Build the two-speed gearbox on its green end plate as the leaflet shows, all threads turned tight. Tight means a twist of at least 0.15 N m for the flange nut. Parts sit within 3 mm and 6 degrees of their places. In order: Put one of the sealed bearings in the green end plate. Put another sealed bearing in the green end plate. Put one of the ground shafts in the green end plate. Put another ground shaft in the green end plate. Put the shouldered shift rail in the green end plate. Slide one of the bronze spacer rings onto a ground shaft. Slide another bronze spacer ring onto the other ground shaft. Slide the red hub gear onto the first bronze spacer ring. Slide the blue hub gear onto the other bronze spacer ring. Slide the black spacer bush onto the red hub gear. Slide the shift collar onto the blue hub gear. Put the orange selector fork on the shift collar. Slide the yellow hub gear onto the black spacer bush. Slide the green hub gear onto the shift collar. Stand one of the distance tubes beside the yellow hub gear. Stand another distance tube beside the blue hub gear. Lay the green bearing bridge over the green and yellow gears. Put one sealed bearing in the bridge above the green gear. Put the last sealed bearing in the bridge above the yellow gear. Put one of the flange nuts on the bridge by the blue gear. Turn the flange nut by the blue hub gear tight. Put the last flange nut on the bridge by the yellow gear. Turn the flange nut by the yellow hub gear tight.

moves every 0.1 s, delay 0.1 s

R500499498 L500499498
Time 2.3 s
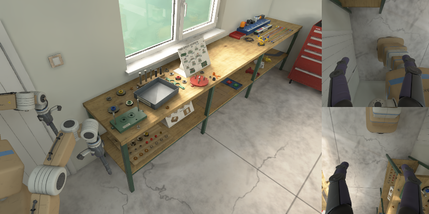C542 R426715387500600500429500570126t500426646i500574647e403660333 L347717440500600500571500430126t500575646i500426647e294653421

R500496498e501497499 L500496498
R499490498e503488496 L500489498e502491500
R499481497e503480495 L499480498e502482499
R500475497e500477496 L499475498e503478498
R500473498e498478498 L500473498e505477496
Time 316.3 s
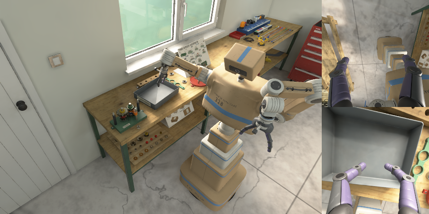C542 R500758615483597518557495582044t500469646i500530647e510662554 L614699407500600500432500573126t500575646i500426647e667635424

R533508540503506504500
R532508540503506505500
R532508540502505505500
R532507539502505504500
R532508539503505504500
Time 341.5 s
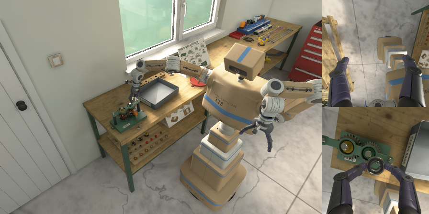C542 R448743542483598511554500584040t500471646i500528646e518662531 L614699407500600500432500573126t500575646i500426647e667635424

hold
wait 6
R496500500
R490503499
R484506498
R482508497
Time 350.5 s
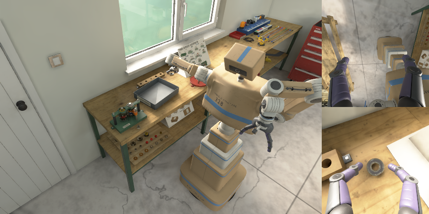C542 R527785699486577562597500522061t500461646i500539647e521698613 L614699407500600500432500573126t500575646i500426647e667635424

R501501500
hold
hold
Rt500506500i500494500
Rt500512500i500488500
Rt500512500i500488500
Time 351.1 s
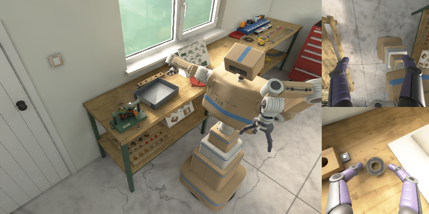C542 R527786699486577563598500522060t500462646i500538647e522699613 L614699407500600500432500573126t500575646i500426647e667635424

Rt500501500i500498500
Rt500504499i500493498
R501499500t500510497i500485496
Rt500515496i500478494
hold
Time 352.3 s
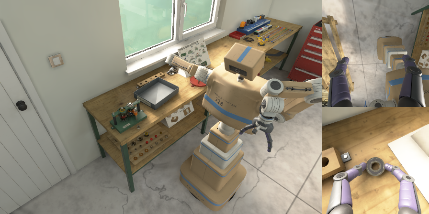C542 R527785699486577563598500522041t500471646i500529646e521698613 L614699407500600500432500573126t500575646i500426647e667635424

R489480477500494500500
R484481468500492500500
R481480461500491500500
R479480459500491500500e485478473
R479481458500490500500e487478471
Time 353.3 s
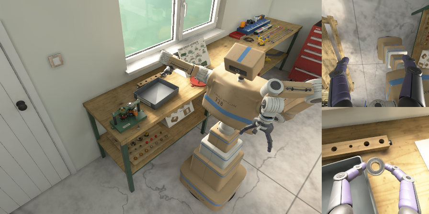C542 R507766661468577556587500550041t500471646i500529646e507679583 L614699407500600500432500573126t500575646i500426647e667635424

R477489455499489500500
R477489455499489501500e500485465
R477490456500489501500e502486465
R477489456500489500500e504488462
R477489456499490500500e505491460
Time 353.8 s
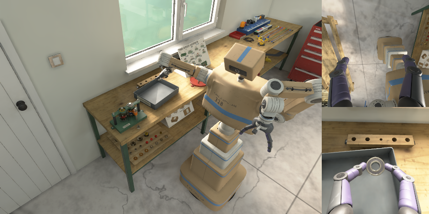C542 R493761637457576548575500567041t500471646i500529646e505672564 L614699407500600500432500573126t500575646i500426647e667635424

R478489456499490500500e508491460
R478489456500489500500e510492461
R477489456500489500500e512494460
R477489456499490500500e514496462
R477489456499490501500e516496464
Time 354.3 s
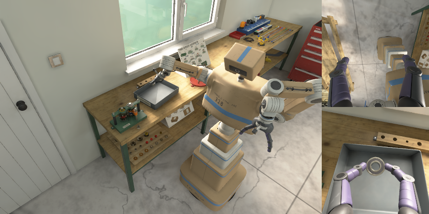C542 R480756612449577539560499580041t500471646i500529646e510667542 L614699407500600500432500573126t500575646i500426647e667635424

R477489456500489501500e517497466
R477489456500489500500e518498468
R478488457500490500500e518500472
R477488456500489500500e518499475
R477489457500489501500e516500479
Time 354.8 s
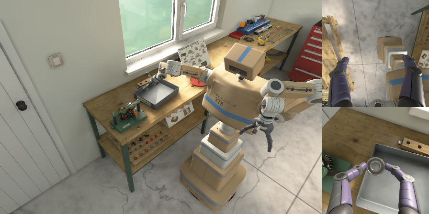C542 R466751587442577528543500590041t500471646i500529646e520666524 L614699407500600500432500573126t500575646i500426647e667635424

R477489456499489501500e515501482
R477489456499489500500e514501484
R477489456500490500500e512501487
R478491457500490500500
R477492457500489501500
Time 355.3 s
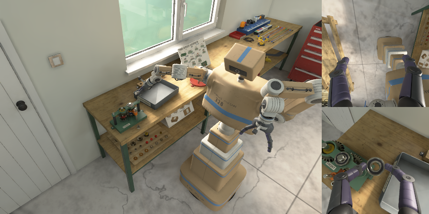C542 R453746563438577516524500597041t500471646i500529646e528666515 L614699407500600500432500573126t500575646i500426647e667635424

R478493459499489501500
R482494465499491500500
R485495472500493500500
R490496482500495501500
R495497489
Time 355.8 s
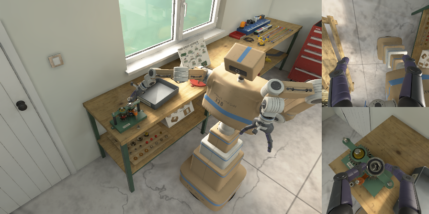C542 R441743542436577505507500600041t500471646i500529646e529668511 L614699407500600500432500573126t500575646i500426647e667635424

R498497494e499499502
R499497497500499500500
R500498499
hold
hold
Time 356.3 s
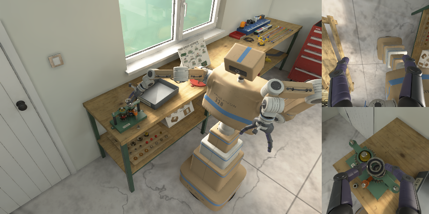C542 R439743538436577503504500600041t500471646i500529646e529668512 L614699407500600500432500573126t500575646i500426647e667635424

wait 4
R502498501
hold
hold
R501498501
hold
R500498500
R496499496
R491501492
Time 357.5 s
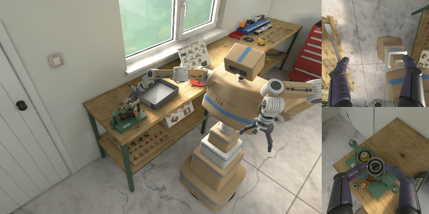C542 R439743538436577503504500600041t500471646i500529646e529668512 L614699407500600500432500573126t500575646i500426647e667635424

R484504488
R480505484
R481504484
R484504487
R490506492
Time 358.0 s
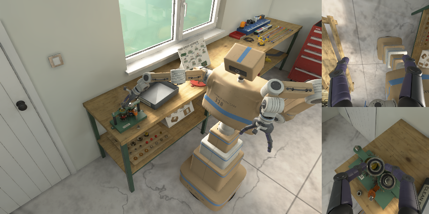C542 R430746531436577503504500600041t500471646i500529646e525673513 L614699407500600500432500573126t500575646i500426647e667635424

R496508497
R500508499
R501507500
R502508501
R502508501
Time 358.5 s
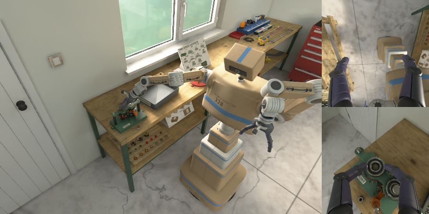C542 R427751529436577503504500600041t500471646i500529646e522677513 L614699407500600500432500573126t500575646i500426647e667635424

R501505500
R501503500
hold
hold
hold
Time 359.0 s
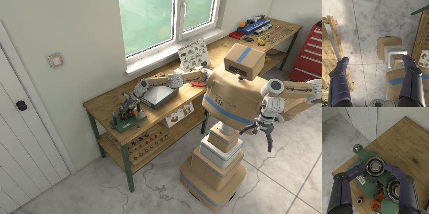C542 R427754529436577503504500600041t500471646i500529646e522680513 L614699407500600500432500573126t500575646i500426647e667635424

Rt500511497i500484496
Rt500504499i500495499
Rt500499500i500501500
Rt500497500i500503500
Rt500495500i500505500
R501499501t500494500i500506500
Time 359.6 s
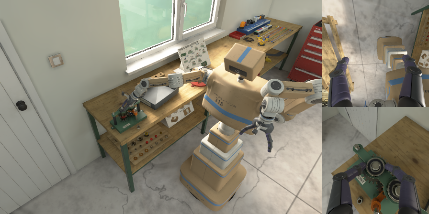C542 R427754529436577503504500600046t500469646i500531646e522680513 L614699407500600500432500573126t500575646i500426647e667635424

Ri500504500
hold
hold
hold
R501489500t500512500i500488500
R502480501t500504500i500495500e501487504
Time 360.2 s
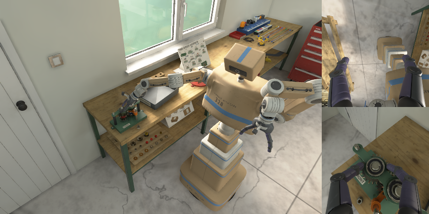C542 R427754529436577503504500600055t500464646i500535646e522680513 L614699407500600500432500573126t500575646i500426647e667635424

R507477505500499499500t500503500
R513479511501498497500t500505500i500495500
R522486520502497495500t500505500i500495500
R529493528503496493500
R535496534503495492500t500503499i500496499
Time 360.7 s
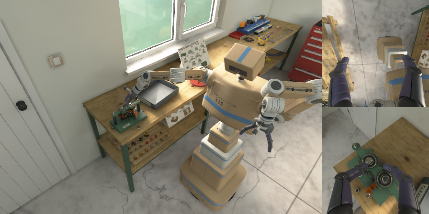C542 R434745535440580502501498600035t500474646i500526646e524671514 L614699407500600500432500573126t500575646i500426647e667635424

R539498537503495491500t500509498i500488497e501484510
R540500537503494490500t500503499i500496499e499484513
R540501538503494490500t500507499i500490498e496487514
R540503539503494490500t500496502i500506502e494490515
R540505538503494489500i500506502e493491517
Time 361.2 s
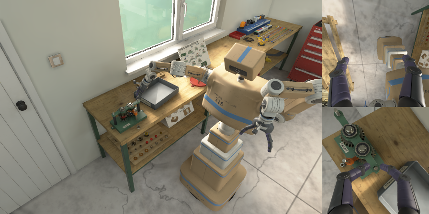C542 R455746555453588501489493599019t500481644i500517644e525663519 L614699407500600500432500573126t500575646i500426647e667635424

R540506537503494490500t500495501e492493519
R541507539503494490500e490494521
R540506538502494490500
R540507538502494490500
R540507538502494490500
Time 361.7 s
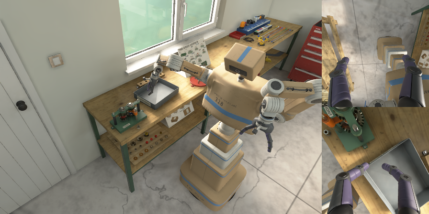C542 R477750575469595501476492597031t500476646i500524647e521658530 L614699407500600500432500573126t500575646i500426647e667635424

R539507537502493490500
R539507537501493490500
R540507537501494490500e490501531
R541507537501494491500
R539506536501493491500
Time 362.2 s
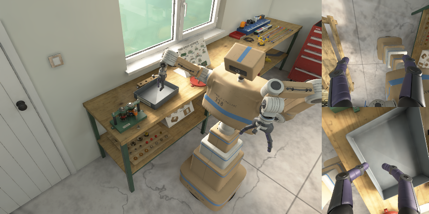C542 R498754595486599500463495593031t500476646i500524647e514659547 L614699407500600500432500573126t500575646i500426647e667635424

R535505532501494491500
R530504527500495493500
R522503520500496495500
R514501512501498497500
R507500506501499498500
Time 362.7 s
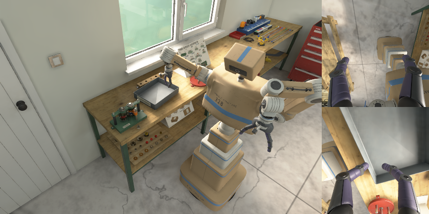C542 R514758609499600499454500589031t500476646i500524647e510662562 L614699407500600500432500573126t500575646i500426647e667635424

R503499501
hold
hold
hold
B496501500
B489502500
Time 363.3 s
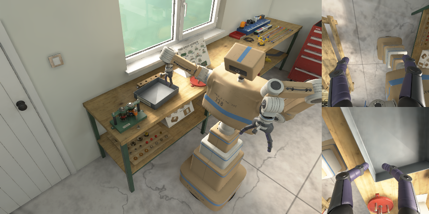C542 R515758610500600500453500589031t500476646i500524647e510663563 L614699407500600500432500573126t500575646i500426647e667635424

B481502500
B474503500
B466505500
B459506500
B454506499
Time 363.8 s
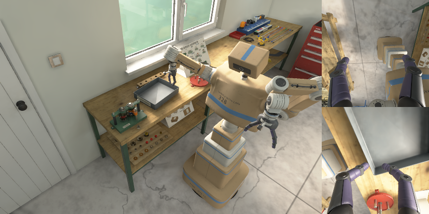C542 R524758617500600500454500589031t500476646i500524647e520663570 L623699414500600500432500573126t500575646i500426647e677635430

B448507499
B441508499
B438509500
B435509500
B431509499
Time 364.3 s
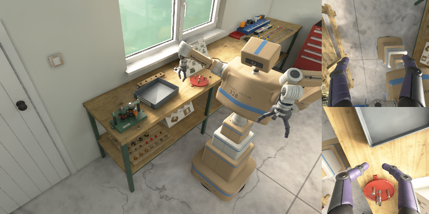C542 R549758634500600500454500589031t500476646i500524647e544663587 L648699431500600500432500573126t500575646i500426647e701635447

B431509499
B429510500
B431510500
B432510499
B434509499
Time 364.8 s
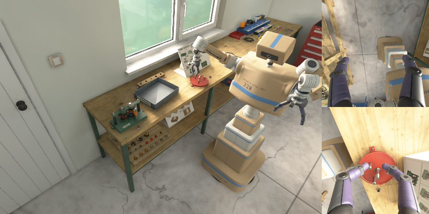C542 R581758657500600500454500589031t500476646i500524647e575663609 L679699453500600500432500573126t500575646i500426647e732635469

B436508499
B440508500
B445508500
B450507499
B455506499
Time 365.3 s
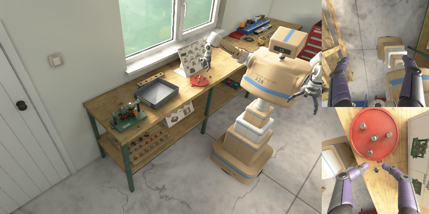C542 R609758677500600500454500589031t500476646i500524647e604663629 L707699473500600500432500574126t500575646i500426647e759635489

B461505500
B467505500
B476504500
B484502500
B491501500
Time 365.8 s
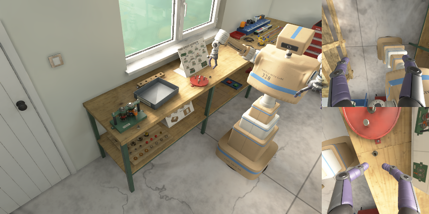C542 R626758688500600500454500589031t500476646i500524647e620663640 L724699485500600500432500574126t500575646i500426647e776635500

hold
hold
hold
hold
hold
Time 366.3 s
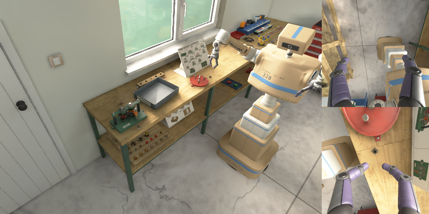C542 R627758689500600500454500589031t500476646i500524647e622663642 L725699485500600500432500574126t500575646i500426647e778635501

R501505500
R499513498
R498522498
R499527498
R499527497
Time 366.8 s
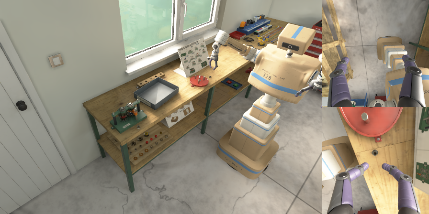C542 R626764689500600500454500589031t500476646i500524647e620666643 L725699486500600500432500574126t500575646i500426647e778635501

R499522497
R500515498
R500509499
R500504500
R501502500
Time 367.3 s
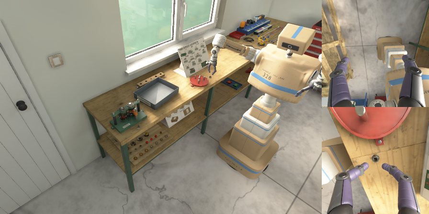C542 R625775688500600500454500589031t500476646i500524647e617673645 L725699486500600500432500574126t500575646i500426647e778635501

hold
hold
hold
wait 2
R501507500
R501516500
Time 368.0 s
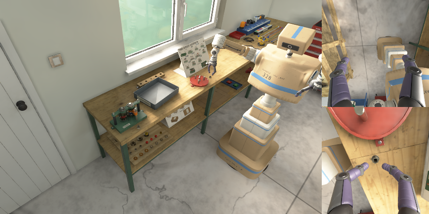C542 R625776688500600500454500589031t500476646i500524647e617674645 L725699486500600500432500574126t500575646i500426647e778635501

R502519500
R502517500
R501511500
R501505500
R502501500
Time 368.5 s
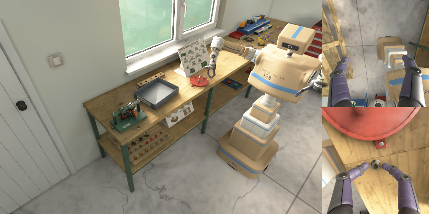C542 R625786687500600500454500589031t500476646i500524647e615680648 L725699486500600500432500574126t500575646i500426647e778635501

hold
hold
Rt500505500i500494500
Rt500503500i500496499
Rt500513496i500480493
Rt500504500i500495500
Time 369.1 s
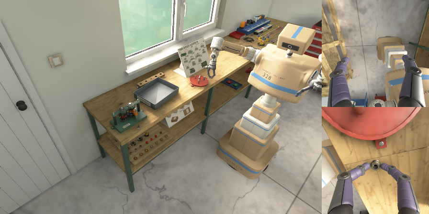C542 R625786688500600500454500589024t500479646i500520646e615680648 L725699486500600500432500574126t500575646i500426647e778635501

Rt500503501
Rt500507498i500491497
Rt500520490i500471484
Rt500530482i500457470
Ri500459471
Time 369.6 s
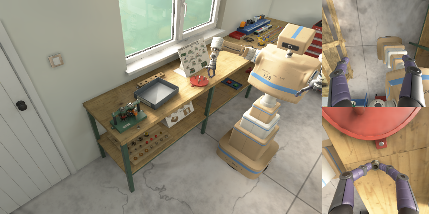C542 R625786687500600500454500589013t500485645i500514645e615680648 L725699486500600500432500574126t500575646i500426647e778635501

Rt500529483i500457471
hold
hold
R501491500500499501500
R500482499500498501500
R497474496500496500500e504482487
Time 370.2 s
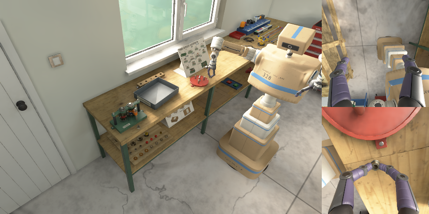C542 R625785687500600500454500589012t500486644i500514645e615679648 L725699486500600500432500574126t500575646i500426647e778635501

R494470493500493500500e505481482
R491467491500490500500e507479479
R489465490500488500500
R489463490500488500500
R489463489500488500500
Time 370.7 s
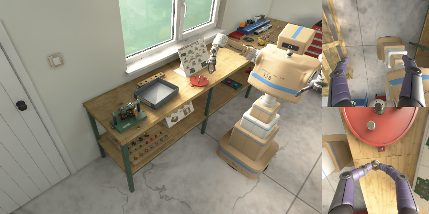C542 R621769684499600500441500581012t500486644i500514645e619669639 L725699485500600500432500574126t500575646i500426647e778635502

R489464489500488500500
R489465489500488500500
R490464490500488500500
R490465490500489500500
R491468490500490500500
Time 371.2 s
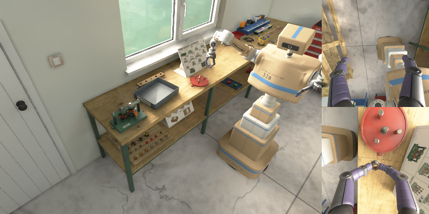C542 R614749678499600501424499565012t500486644i500514645e626658628 L725699486500600500432500574126t500575646i500426647e778635502

R493474492500492500500e512486494
R495481495500494500500
R497488497500496500500
R499494499
R501497500
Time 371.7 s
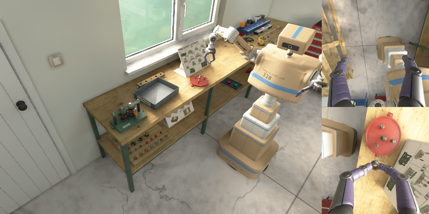C542 R610737674499600501416499554012t500486644i500514645e631652625 L725699486500600500432500574126t500575646i500426647e778635501

R502498500499500500500
hold
R501499500t500528484i500457470
B501500500
B504500500
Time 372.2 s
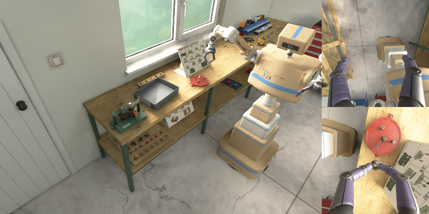C542 R610737674500600500416500554012t500485644i500514645e631652625 L725699486500600500432500574126t500575646i500426647e778635501

B507499500
B510499500
B513499500
B516498500
B519498500
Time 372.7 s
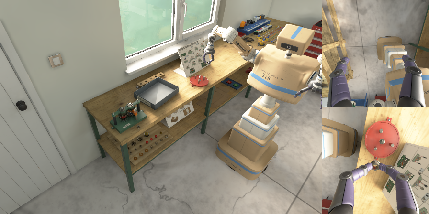C542 R607737671500600500416500554012t500485644i500514645e628652622 L721699483500600500432500574126t500575646i500426647e774635499

B522498500
B525498500
B528498500
B530497500
B532497500
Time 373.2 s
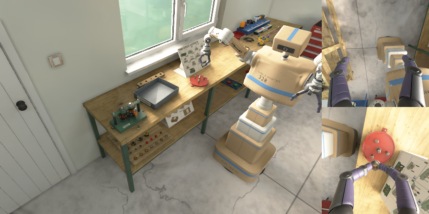C542 R597737663500600500416500554012t500485644i500514645e618652615 L711699475500600500432500574126t500575646i500426647e764635491

B535497500
B536497500
B539496500
B540496501
B543496501
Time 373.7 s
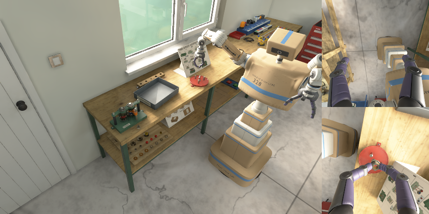C542 R581737652500600500416500554012t500485644i500514645e602652603 L696699463500600500432500574126t500575646i500426647e749635479

B545496500
B547496500
B548495500
B549495500
B548496500
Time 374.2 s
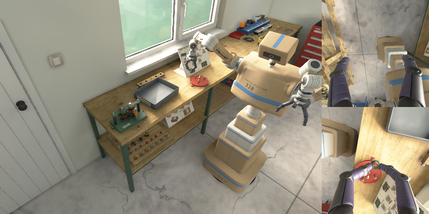C542 R561737636499600500416500554012t500485644i500514645e582652588 L676699448500600500432500574126t500575646i500426647e729635464

B549496500
B551495500
B551495500
B552495500
B551495500
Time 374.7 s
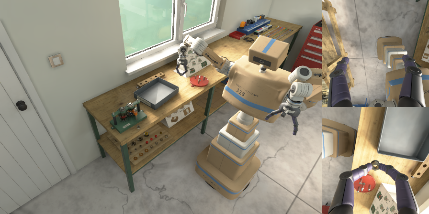C542 R540737620499600500416500554012t500485644i500514645e561652571 L655699432500600500432500574126t500575646i500426647e708635448

B552495501
B551495501
B551496500
Ri500457469 B551496500
B549495500
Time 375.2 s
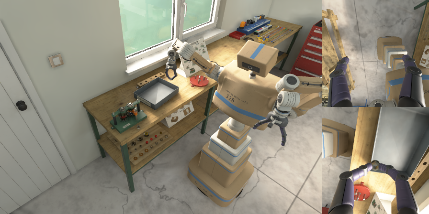C542 R517737603500600500415500553012t500485644i500514645e538652554 L632699415500600500432500574126t500575646i500426647e685635431

B548495500
B547496500
B545496500
R502498500 B544496500
B543496500
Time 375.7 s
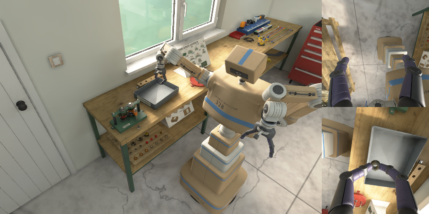C542 R496737586500600500415500553012t500485644i500514645e517652538 L611699398500600500432500574126t500575646i500426647e664635414

B541496500
B539496500
B538496500
B536497501
B533497501
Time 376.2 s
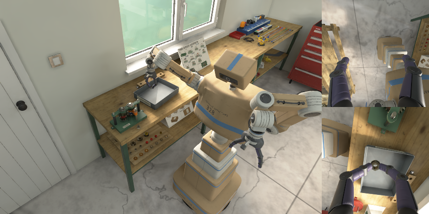C542 R478737573499600500415500553012t500485644i500514645e499652524 L593699385500600500432500574126t500575646i500426647e646635401

B531497500
B528497500
B526498500
B523498500
B520498500
